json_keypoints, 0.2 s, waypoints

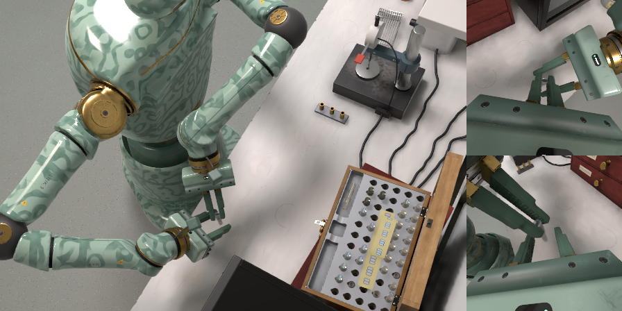R 411 -269 82, 27 77 -57, 94 -33 0, 40. L 410 -264 123, 40 -47 -78, -76 -65 0, 11. Camera 771 -576 1301, -30 34 -89, 86 50 -10
{"right": {"points": [378.8, -362.2, 150.6, 382.7, -259.6, 81.8, 438.9, -279.2, 81.6]}, "left": {"points": [361.2, -207.6, 217.3, 397.7, -274.5, 123.3, 421.5, -254.2, 123.3]}}

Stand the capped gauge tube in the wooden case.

{"right": {"points": [377.9, -361.9, 150.1, 382.1, -259.3, 81.2, 438.3, -278.9, 81.2]}, "left": {"points": [362.6, -207.5, 217.6, 402.2, -271.1, 123.3, 417.7, -258.0, 123.1]}}
